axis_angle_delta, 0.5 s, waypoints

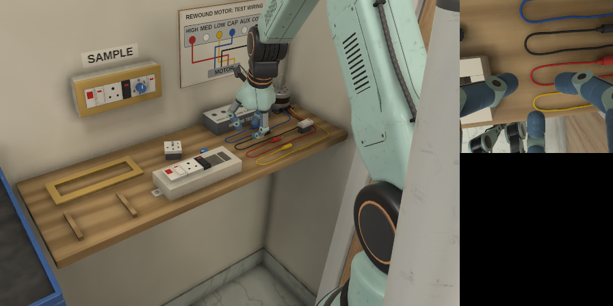R 443 -315 942, 20 -15 -97, -76 -65 -6, 38, tips 0 -27 146, 23 14 147, -24 13 147. Base. Camera -56 456 1470, 49 -67 -56, -79 -61 5

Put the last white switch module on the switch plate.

position: -4.2 -18.4 -1.1; rotation: 0.09 0.35 0.93 34.4; thumb: 0.0 0.0 0.0; index: 0.0 0.0 0.0; middle: 0.1 0.0 0.0
base: 0.0 0.0 0.0
